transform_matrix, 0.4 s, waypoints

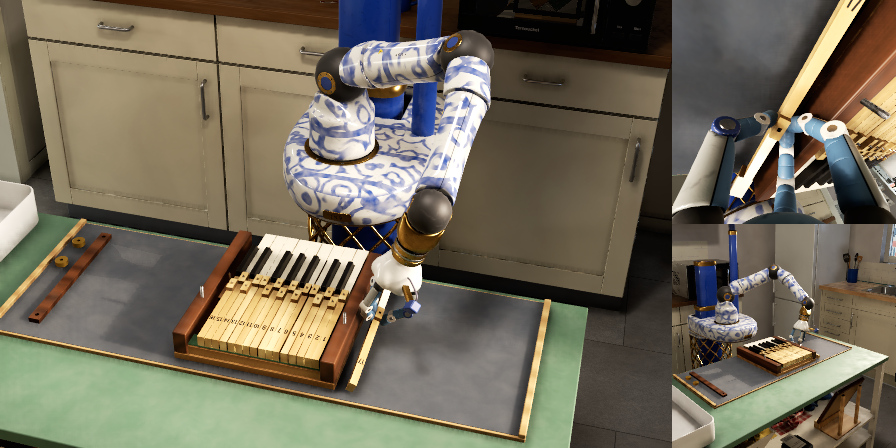R 496 186 48, 0 -34 -94, -1 -94 34, 6, tips 0 -16 145, 5 7 142, -5 7 142. Base. Camera 1909 507 1197, -80 -23 -55, -27 96 1
matrix: 1.000 -0.010 -0.001 0.496 -0.010 -0.940 -0.340 0.186 0.003 0.340 -0.940 0.048; gripper: 0.006; thumb: 0.000 -0.016 0.145; index: 0.005 0.007 0.142; middle: -0.005 0.007 0.142
base: 0.000 0.000 0.000

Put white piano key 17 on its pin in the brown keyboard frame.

matrix: 1.000 -0.011 -0.001 0.496 -0.010 -0.940 -0.340 0.188 0.003 0.340 -0.940 0.070; gripper: 0.010; thumb: 0.000 0.007 0.132; index: -0.014 -0.008 0.125; middle: 0.013 -0.008 0.126
